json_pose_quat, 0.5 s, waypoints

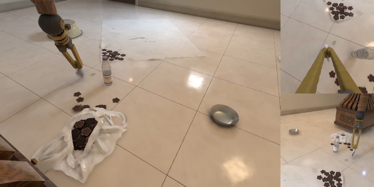R 794 484 124, 38 24 -90, 53 -85 0, 1. Camera 277 -280 632, 65 38 -66, 53 -85 2
{"arm": {"position": [0.794, 0.484, 0.124], "rotation": [0.063, -0.936, -0.268, -0.219], "gripper": 0.001}}

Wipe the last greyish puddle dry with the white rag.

{"arm": {"position": [0.884, 0.436, 0.103], "rotation": [0.058, -0.941, -0.242, -0.228], "gripper": 0.000}}
